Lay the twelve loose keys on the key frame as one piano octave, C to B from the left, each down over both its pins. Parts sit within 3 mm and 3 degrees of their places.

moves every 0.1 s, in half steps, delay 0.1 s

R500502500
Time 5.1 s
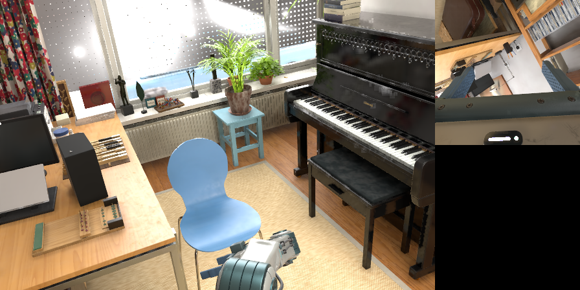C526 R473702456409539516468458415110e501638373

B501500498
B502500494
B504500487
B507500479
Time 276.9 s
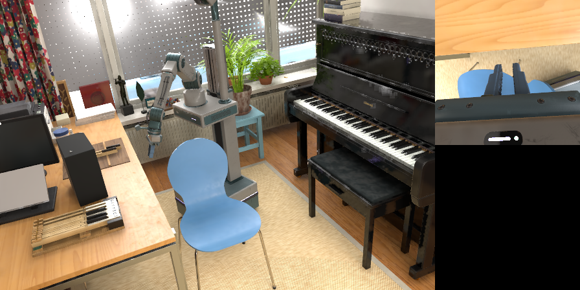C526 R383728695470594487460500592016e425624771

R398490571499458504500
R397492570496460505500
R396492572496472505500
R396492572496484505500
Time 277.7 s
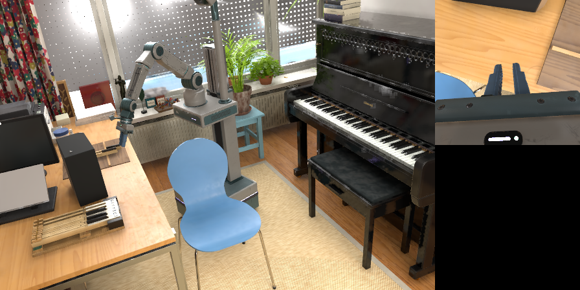C526 R337723726469591472433500574016e395611795

R391496574496530505500
R393504575498528506500
R393510573499524504500
R393518575499520504500
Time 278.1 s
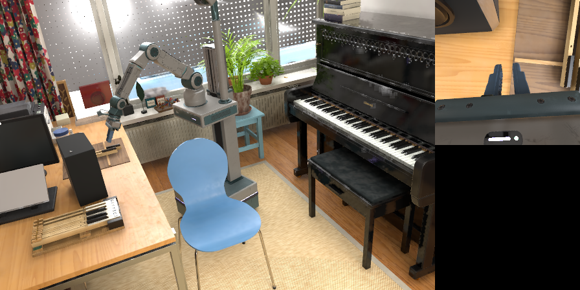C526 R314722742460589477450500586016e387613800

R395526574499516504500
R398534571499512502500
R402544568500508500500
R409554564500506500500
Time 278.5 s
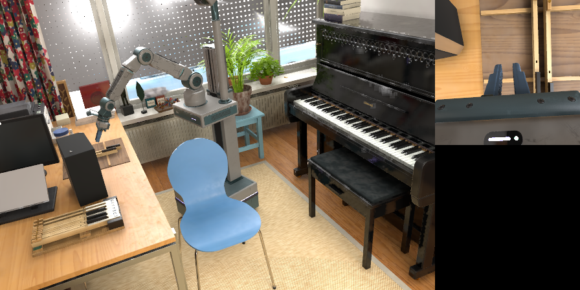C526 R291727757456588482461500592016e375620806

R430560548
R452560531
R475548516499500502500
R491534507
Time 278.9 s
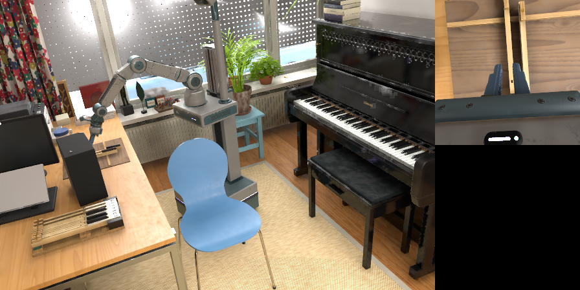C526 R275739768456588483464500593016e362633812

R499516502
hold
R500502500
hold
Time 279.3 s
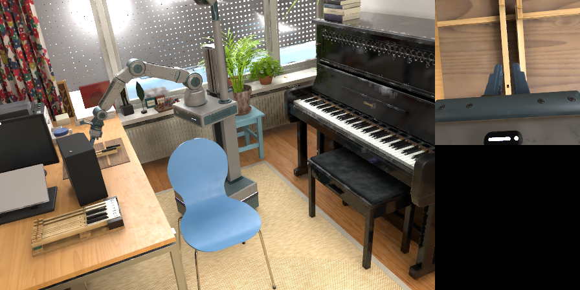C526 R274743769456588483464500593016e361636811

hold
R501508498
R503514499
R503526497
R505534498498500499500
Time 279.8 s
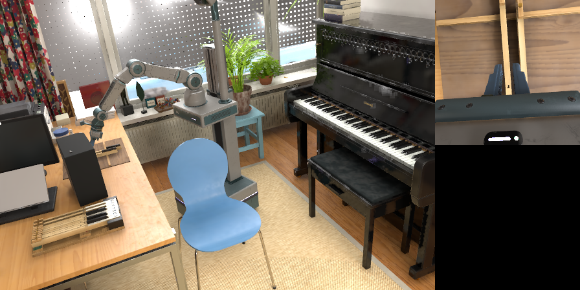C526 R274745769456588483464500593016e360636811

R503540497
R501538498
R501530498
R500520500
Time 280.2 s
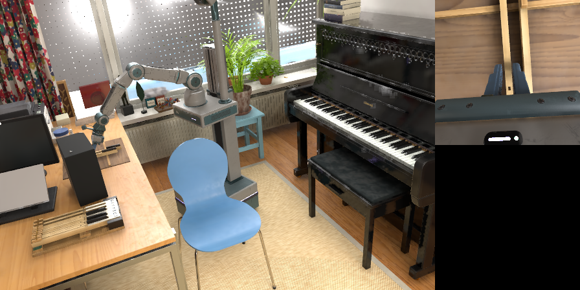C526 R275753769456588482464501593016e359641810

hold
hold
R500502500500500500484
hold
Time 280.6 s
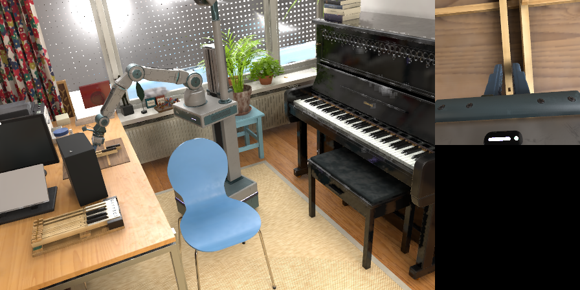C526 R275754769456588482464501593016e358643809

hold
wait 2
R500492500
R500480500
R500464500
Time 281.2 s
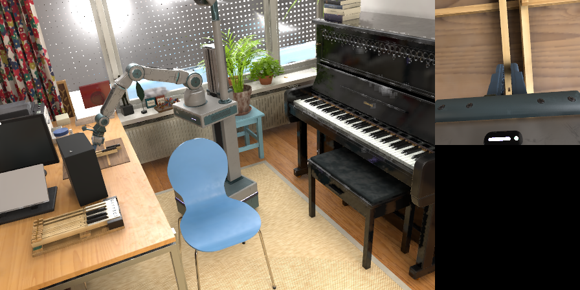C526 R275753769456588482464501593010e358642809

R502454501
R502458501
R500472500
R500488500
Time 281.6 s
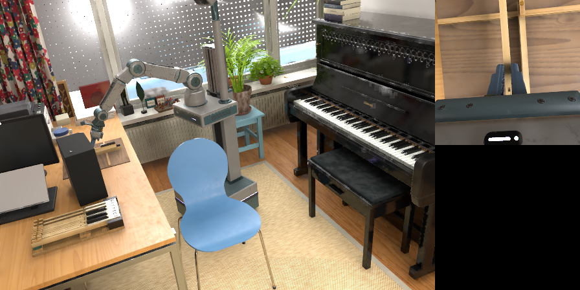C526 R275744769456588482464501593010e360636811

hold
hold
hold
R504494501
R512482502
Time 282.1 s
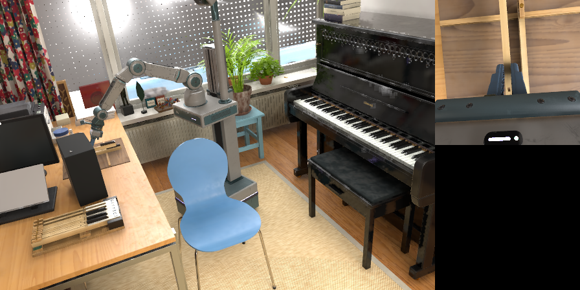C526 R275743769456588482464501593010e361635811

R532468499
R553460495
R577456489
R596456483
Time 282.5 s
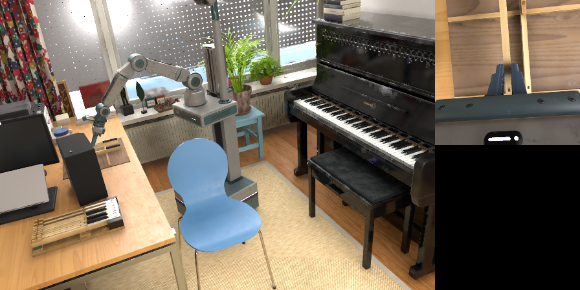C526 R282736768456588482464501593010e366627811

R608462475500498500500
R613468468501496498500
R613474466501494498500
R613476462500490500500
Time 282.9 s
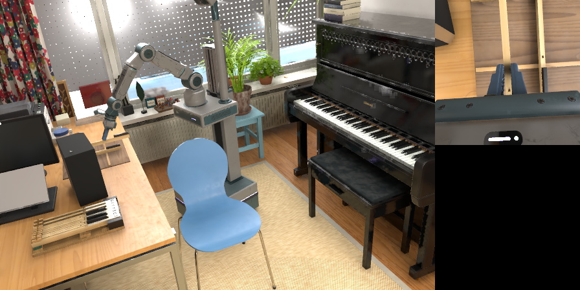C526 R304728763456588481462501593010e382613806

R614480458502488501500
R612482453503486499500
R608486447501480498500
R604488441500476500500
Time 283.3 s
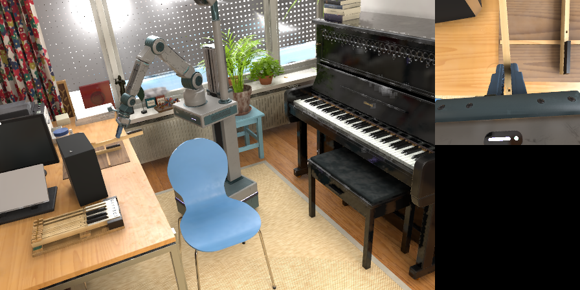C526 R329722754458588478454500589010e400604800

R602490429500472500500
R597492419500468500500
R586494413500472500500
R580494408500482500500
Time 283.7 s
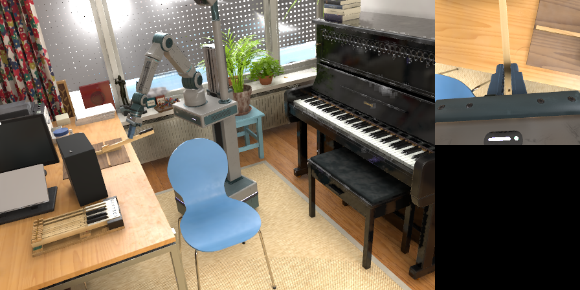C526 R351720739463588470437500578010e411601798

R580496406500496500500e555512463
R578500408500510500500
R573508410500524500500
R571520409500536500500
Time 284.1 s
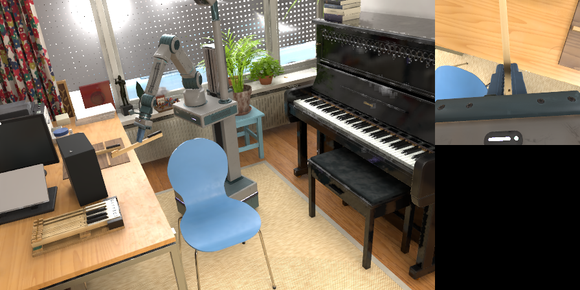C526 R368718719465588469434500575010e423604789

R569536413499542502500
R566550416497540501500
R558558419497532501500
R551560423499524502500
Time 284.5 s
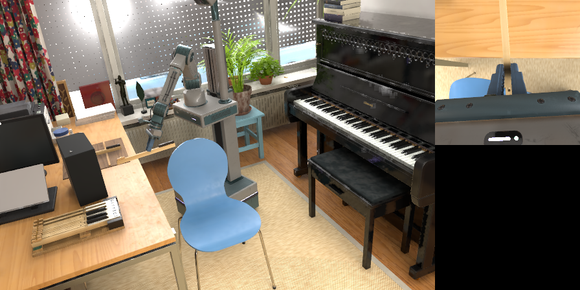C526 R383725700457588480458500591010e442620773

R541554430500512500500
R531542441498504499500
R519526460
R512516475
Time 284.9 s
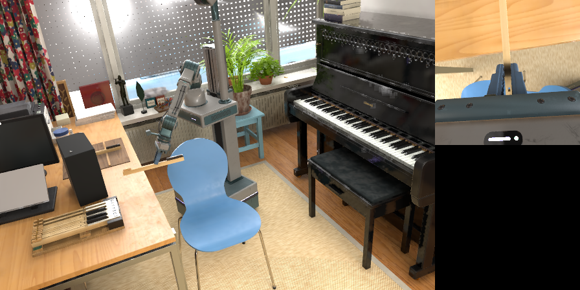C526 R392737685455588485469500595010e447638763

R505508487
hold
hold
hold
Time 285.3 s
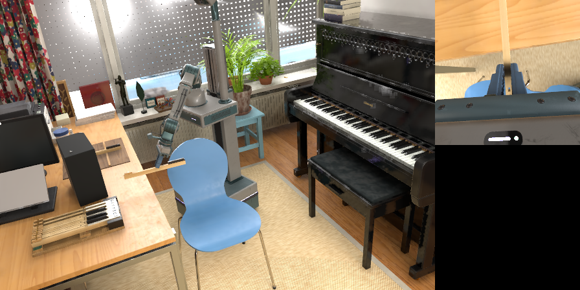C526 R394739681455588484468500595010e447642761

hold
B504500500
B512500501
B521500501
B529500502
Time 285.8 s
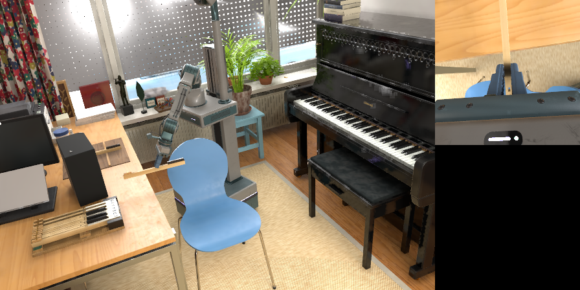C526 R393738680455588484468501595010e445642760

B536500502
B543500503
B550500503
B556500504
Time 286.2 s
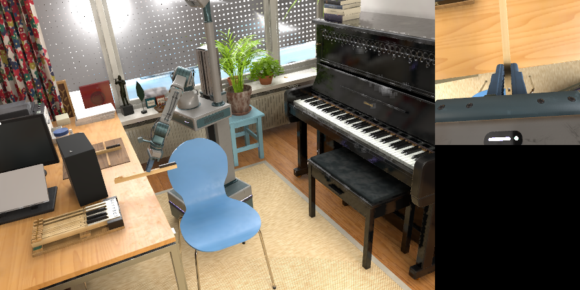C526 R382739670455588484468501595010e434642751

B561500504
B564500505
B567501505
B570501505
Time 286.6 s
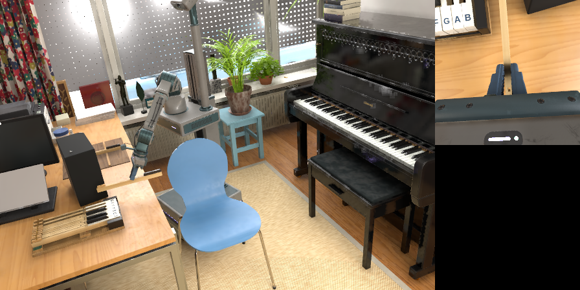C526 R363739654455588484467501594010e415642735

B571500504
B571500502
B569500504
B567500505
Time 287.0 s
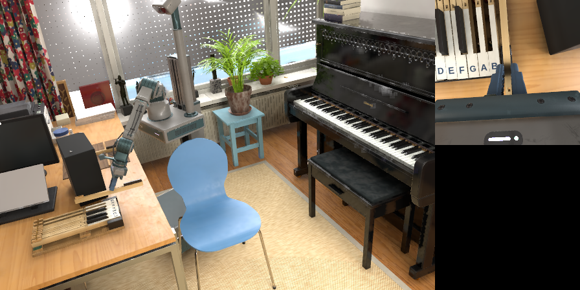C526 R342739634455588483465500594010e392642715

B564501505
B560501504
B555500503
B549500501
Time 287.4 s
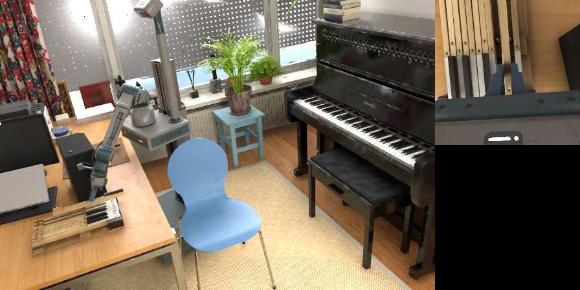C526 R323739615456588482464500593010e373642697

B543500502
B536500502
B528500502
B519500501
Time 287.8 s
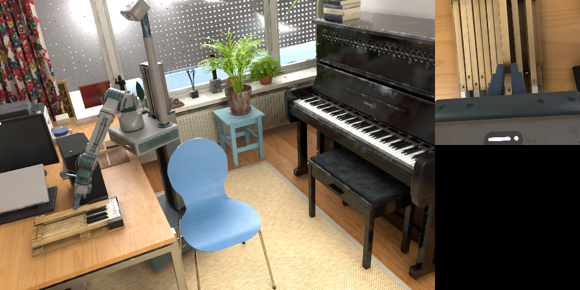C526 R309739602456588482463500593010e358642685

B511500501
hold
hold
hold
